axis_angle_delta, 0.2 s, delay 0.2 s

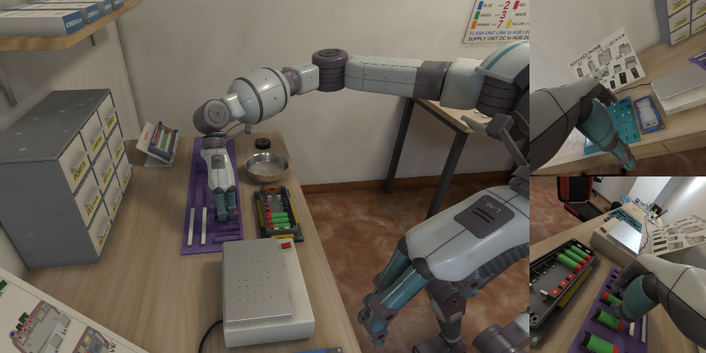R 807 -335 43, 0 0 -100, 18 98 0, 21, tips 21 38 153, 34 79 154, 9 79 154. L 665 189 271, 0 0 -100, -100 0 0, 119, tips 22 14 152, 30 -130 154, 6 -130 154. Base. Camera 925 360 621, -26 -79 -56, -95 31 0

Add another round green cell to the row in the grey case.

right position: 0.0 0.0 -1.0; rotation: -0.15 -0.98 -0.16 0.1; thumb: 0.0 0.1 0.0; index: 0.0 0.0 0.0; middle: 0.0 -0.1 0.0
left position: 0.0 0.0 0.0
base: 0.0 0.0 0.0
